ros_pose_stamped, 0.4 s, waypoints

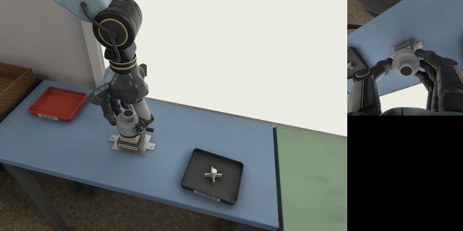R 511 -188 105, 0 0 -100, 74 67 0, 62, tips 0 -41 175, 30 33 177, 0 44 178, -30 33 177. Camera 39 -234 605, 69 -11 -72, -11 -99 5
pose: {position: {x: 0.5112, y: -0.1885, z: 0.1047}, orientation: {x: -0.408, y: -0.913, z: -0.002, w: 0.001}}
gripper: {position: 0.0623}
thumb: {thumb_x: 0.0000, thumb_y: -0.0412, thumb_z: 0.1754}
index: {index_x: 0.0303, index_y: 0.0325, index_z: 0.1768}
middle: {middle_x: 0.0000, middle_y: 0.0444, middle_z: 0.1781}
ring: {ring_x: -0.0303, ring_y: 0.0329, ring_z: 0.1770}

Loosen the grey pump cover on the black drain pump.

pose: {position: {x: 0.5118, y: -0.1879, z: 0.1048}, orientation: {x: -0.184, y: -0.983, z: -0.002, w: 0.001}}
gripper: {position: 0.0474}
thumb: {thumb_x: 0.0000, thumb_y: -0.0337, thumb_z: 0.1738}
index: {index_x: 0.0303, index_y: 0.0300, index_z: 0.1763}
middle: {middle_x: 0.0000, middle_y: 0.0379, middle_z: 0.1771}
ring: {ring_x: -0.0303, ring_y: 0.0304, ring_z: 0.1764}
